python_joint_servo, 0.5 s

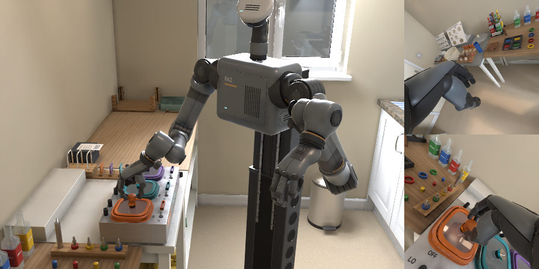R joints 10 23 -39 111 -13 -100 83, 503 -173 1011, 0 0 -100, 73 -68 0, 31, tips 16 23 123, 26 70 124, 6 71 124, -13 41 61. L joints 6 37 29 130 46 -107 7, 454 435 1240, 0 -1 -100, -100 -1 0, 36, tips 17 -20 124, 26 -73 124, 6 -73 124, -13 -40 67. Torso joints 843. Base. Camera 1254 956 1767, -65 -67 -36, -72 69 1
right.servo_j([0.175, 0.405, -0.685, 1.940, -0.225, -1.746, 1.450])
right.gripper.move(0.031)
right.move_thumb(0.016, 0.023, 0.123)
right.move_index(0.026, 0.070, 0.124)
right.move_middle(0.006, 0.071, 0.124)
right.move_ring(-0.013, 0.041, 0.061)
left.servo_j([0.104, 0.643, 0.512, 2.268, 0.805, -1.860, 0.118])
left.gripper.move(0.036)
left.move_thumb(0.017, -0.020, 0.124)
left.move_index(0.026, -0.073, 0.124)
left.move_middle(0.006, -0.073, 0.124)
left.move_ring(-0.013, -0.040, 0.067)
torso.move(0.843)
base.move(0.000, 0.000, 0.000)

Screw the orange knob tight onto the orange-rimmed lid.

right.servo_j([0.114, 0.614, -0.672, 2.080, -0.029, -1.444, 1.128])
right.gripper.move(0.035)
right.move_thumb(0.017, 0.021, 0.123)
right.move_index(0.025, 0.072, 0.124)
right.move_middle(0.006, 0.073, 0.124)
right.move_ring(-0.013, 0.040, 0.066)
left.servo_j([0.103, 0.643, 0.510, 2.271, 0.803, -1.861, 0.120])
left.gripper.move(0.037)
left.move_thumb(0.016, -0.021, 0.124)
left.move_middle(0.006, -0.074, 0.124)
